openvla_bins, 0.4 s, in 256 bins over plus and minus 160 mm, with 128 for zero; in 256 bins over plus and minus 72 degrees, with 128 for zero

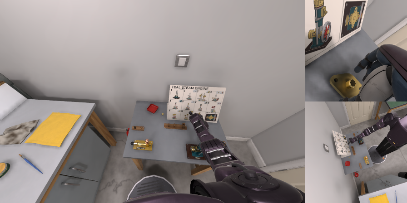R 382 210 815, 3 66 75, 99 -10 5, 32, tips 13 8 104, 13 70 105, 5 36 62, -8 34 55, -18 33 50. Base. Camera 769, 0 -66 -75

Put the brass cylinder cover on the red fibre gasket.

128 130 130 128 128 128 97 128 130 128 128 126 128 128 128 128 128 128 128 128 128 128 128 128 128
